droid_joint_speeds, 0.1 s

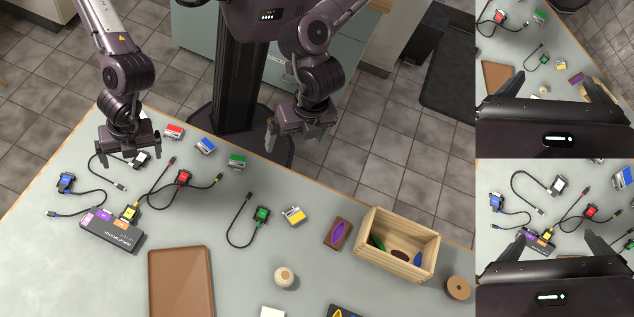R joints -11 121 3 109 -70 25 118, 403 -441 992, 0 0 -100, 0 100 0, 110. L joints 132 -15 -119 60 -78 54 160, 504 -93 1112, 0 0 -100, 0 100 0, 110. Torso joints 701. Camera 926 -417 1895, -45 21 -87, 26 96 10

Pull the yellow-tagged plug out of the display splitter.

[-0.12, -0.02, -0.02, -0.10, 0.15, -0.10, -0.21, 0.20, 0.05, 0.06, 0.11, 0.13, 0.05, -0.10, -0.03, 0.36, 0.000]
